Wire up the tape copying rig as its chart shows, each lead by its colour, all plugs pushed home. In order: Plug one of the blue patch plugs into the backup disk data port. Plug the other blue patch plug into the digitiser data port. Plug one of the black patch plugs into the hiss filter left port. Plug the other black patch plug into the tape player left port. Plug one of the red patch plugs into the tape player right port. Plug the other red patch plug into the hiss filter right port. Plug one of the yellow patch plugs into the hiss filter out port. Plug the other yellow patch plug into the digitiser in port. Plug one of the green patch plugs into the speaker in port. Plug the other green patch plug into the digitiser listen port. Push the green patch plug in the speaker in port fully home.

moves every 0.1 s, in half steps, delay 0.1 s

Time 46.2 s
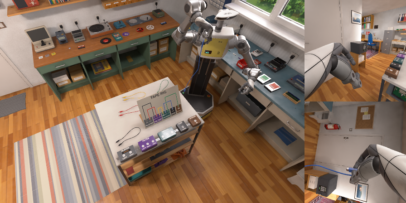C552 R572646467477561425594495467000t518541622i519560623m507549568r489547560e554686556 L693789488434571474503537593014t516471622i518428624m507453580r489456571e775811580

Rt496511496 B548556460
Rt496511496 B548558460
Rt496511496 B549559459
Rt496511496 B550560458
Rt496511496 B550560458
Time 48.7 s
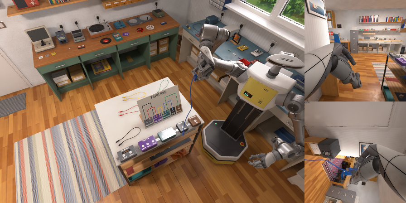C552 R550646397435561455554495416000t518541622i519560623m507549568r489547560e589686480 L659789339432571520559537572014t516471622i518428624m507453580r489456571e780811365

Rt496511496 B515520487
Rt496511496 B513516489
Rt496511495 B510512491
Rt496511495 B507508494
Rt496511496 B503505497
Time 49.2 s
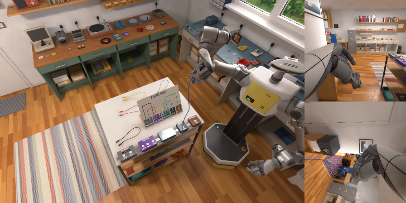C552 R547646393434561457551495414000t518541622i519560623m507549568r489547560e589686476 L653789332433571523562537569014t516471622i518428624m507453580r489456571e776811354

Rt496511496
Rt496511496
Rt496511496
Rt496511496
Rt496511496
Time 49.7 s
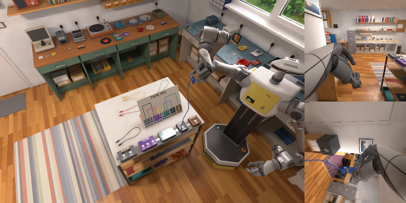C552 R547646394433561458550495414000t518542622i519560623m507549568r489547560e590686475 L653789331433571523562537569014t516471622i518428624m507453580r489456571e776811352

Rt496511495
Rt496511495
Rt496511496
Rt496511496
Rt496511496
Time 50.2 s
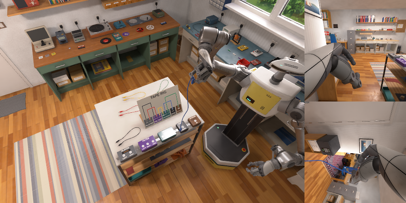C552 R546646393433562458550495414000t518542622i519560623m507549568r489547560e590686475 L653789331433571523562537569014t516471622i518428624m507453580r489456571e776811352

Rt496511496
Rt496511496
Rt496511496
Rt496511495
Rt496511495
